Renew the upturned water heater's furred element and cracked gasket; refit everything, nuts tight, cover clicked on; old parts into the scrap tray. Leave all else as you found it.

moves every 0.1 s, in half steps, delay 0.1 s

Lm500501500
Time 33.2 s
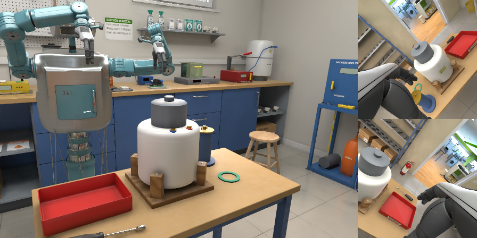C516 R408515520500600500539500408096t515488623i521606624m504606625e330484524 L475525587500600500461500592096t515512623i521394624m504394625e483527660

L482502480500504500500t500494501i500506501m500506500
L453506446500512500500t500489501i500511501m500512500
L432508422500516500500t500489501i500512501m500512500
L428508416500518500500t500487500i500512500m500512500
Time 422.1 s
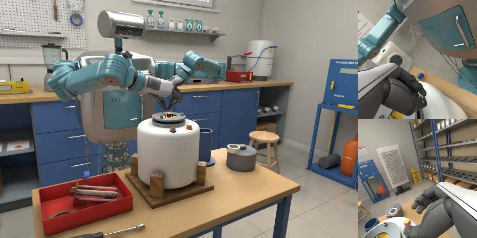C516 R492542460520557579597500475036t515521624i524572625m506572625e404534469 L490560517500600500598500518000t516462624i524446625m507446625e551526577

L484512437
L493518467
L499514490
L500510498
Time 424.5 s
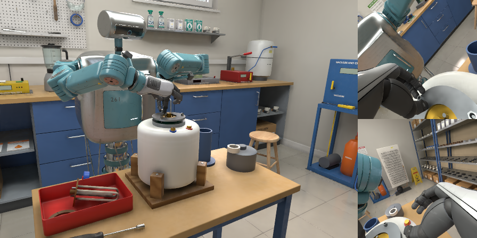C516 R492542460520557579597500475036t515521624i524572625m506572625e404534470 L487561505500600500535500406015t515468624i525439625m506437624e524517541

L490500497e491488495
L479498494m500502500e485482493
L473498493e481484490
L473498493e483490492
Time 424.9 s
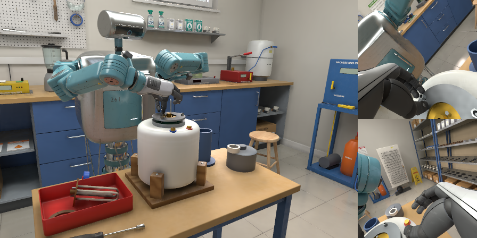C516 R492542460520557579597500475036t515521624i524572625m506572625e404534470 L484561504500600500535500406016t515468624i524438625m506437625e522515541

L484500496e489492495
L494500499
hold
hold
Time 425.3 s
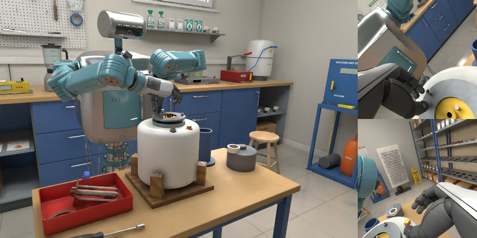C516 R492542460520557579597500475036t515521624i524572625m506572625e404534469 L481561504500600500535500406016t515468624i524438625m506437625e520514539

L529500489
L557500485
L557500513
L540502542i500508498
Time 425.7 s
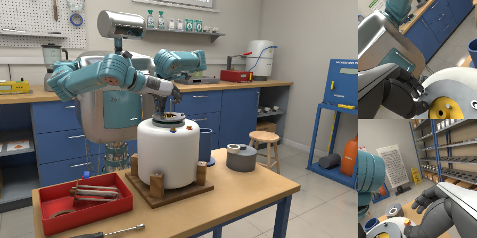C516 R492542460520557579597500475036t515521624i524572625m506572625e404534469 L486561502500600501535501406019t515468624i524431627m506438625e521514540

L505502552i500505499e535488533
L463500534i500501500e505488508
L445500489
L459500454t499500500
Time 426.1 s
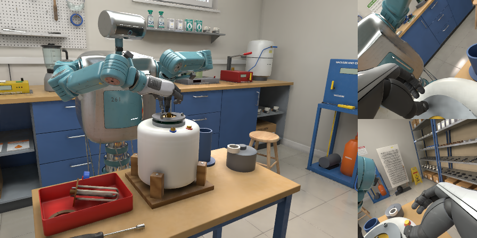C516 R492542460520557579597500475036t515521624i524572625m506572625e404534470 L487561510500600500536500407016t516469624i524439625m506437625e527513545

L499500450t490499500
L539500470t493497499
L555502513t498499500
L544502542t501500500e548492540
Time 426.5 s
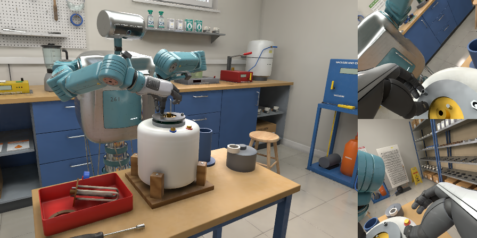C516 R491542460520557579597500475036t515521624i524572625m506572625e404534470 L485561502500600501535501406020t514469624i524431627m506437625e521515539

L505502550i500504499e535486533
L459500532i500501499
L445498489
L461500453i500499500
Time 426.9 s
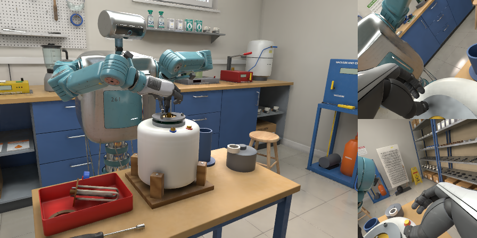C516 R492542460520557579597500475036t515521624i524572625m506572625e404534470 L487561510500600500536500407016t517469625i524439625m506437625e527513545

L499500450t490497500
L541500470t494497499
L555500513t499499500e531496525
L544502542i499507499
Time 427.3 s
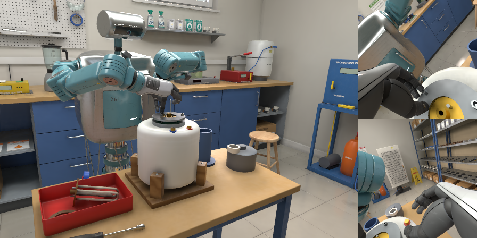C516 R491542460520557579597500475036t515521624i524572625m506572625e404534470 L485561502500600501535501406019t514469625i524431626m506437625e521515539

L505502550
L459500532i500501500
L445500489
L461500453e452498464
